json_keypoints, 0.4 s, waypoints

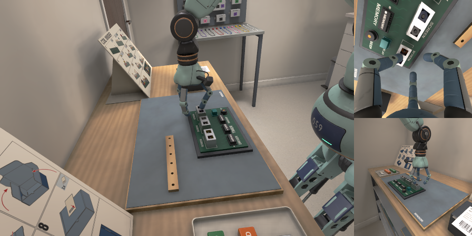R 483 -79 66, -1 0 -100, 100 1 -1, 51, tips 0 -33 145, 29 17 146, -29 17 146. Base. Camera 546 551 417, -1 -85 -52, -99 7 -9
{"arm": {"points": [484.7, -79.3, 186.4, 447.7, -79.3, 67.0, 518.3, -78.9, 65.9], "thumb": [0.0, -32.7, 144.8], "index": [29.0, 17.0, 146.4], "middle": [-28.9, 17.1, 146.5]}, "base": [0.0, 0.0, 0.000]}

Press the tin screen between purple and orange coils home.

{"arm": {"points": [484.6, -79.3, 181.4, 449.0, -79.3, 61.4, 520.7, -79.0, 61.5], "thumb": [0.0, -34.9, 146.6], "index": [29.6, 17.6, 145.7], "middle": [-29.3, 17.8, 146.0]}, "base": [0.2, 0.1, 0.000]}
